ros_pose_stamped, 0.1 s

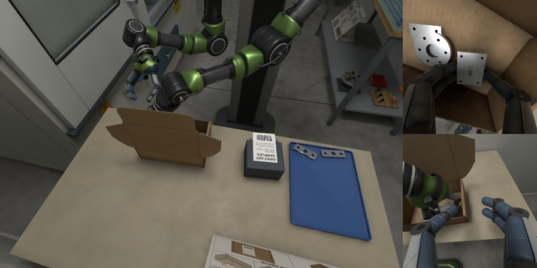R 454 -396 956, 82 0 -57, 0 -100 0, 44, tips 0 -31 145, 12 30 147, -12 30 147. L 513 -300 830, -1 2 -100, 40 -91 -2, 50, tips 0 34 145, 12 -33 147, -12 -33 147. Base. Camera 916 -29 1472, -55 -18 -82, -25 97 -4
right_pose: {position: {x: 0.4540, y: -0.3958, z: 0.9559}, orientation: {x: 0.887, y: -0.001, z: 0.461, w: 0.000}}
right_gripper: {position: 0.0438}
right_thumb: {thumb_x: 0.0000, thumb_y: -0.0310, thumb_z: 0.1454}
right_index: {index_x: 0.0115, index_y: 0.0297, index_z: 0.1468}
right_middle: {middle_x: -0.0115, middle_y: 0.0300, middle_z: 0.1465}
left_pose: {position: {x: 0.5131, y: -0.2997, z: 0.8296}, orientation: {x: -0.978, y: -0.206, z: 0.002, w: 0.008}}
left_gripper: {position: 0.0504}
left_thumb: {thumb_x: 0.0000, thumb_y: 0.0343, thumb_z: 0.1450}
left_index: {index_x: 0.0115, index_y: -0.0332, index_z: 0.1467}
left_middle: {middle_x: -0.0115, middle_y: -0.0332, middle_z: 0.1468}
base: {forward: 0.0000, left: 0.0000, turn_left: 0.000}

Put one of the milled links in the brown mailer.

right_pose: {position: {x: 0.4541, y: -0.3958, z: 0.9559}, orientation: {x: 0.887, y: -0.001, z: 0.461, w: 0.001}}
right_gripper: {position: 0.0442}
right_thumb: {thumb_x: 0.0000, thumb_y: -0.0310, thumb_z: 0.1449}
right_index: {index_x: 0.0115, index_y: 0.0301, index_z: 0.1469}
right_middle: {middle_x: -0.0115, middle_y: 0.0300, middle_z: 0.1471}
left_pose: {position: {x: 0.5132, y: -0.2997, z: 0.8295}, orientation: {x: -0.978, y: -0.206, z: 0.002, w: 0.009}}
left_gripper: {position: 0.0558}
left_thumb: {thumb_x: 0.0000, thumb_y: 0.0363, thumb_z: 0.1451}
left_index: {index_x: 0.0115, index_y: -0.0351, index_z: 0.1467}
left_middle: {middle_x: -0.0115, middle_y: -0.0365, middle_z: 0.1468}
base: {forward: -0.0001, left: -0.0002, turn_left: 0.000}
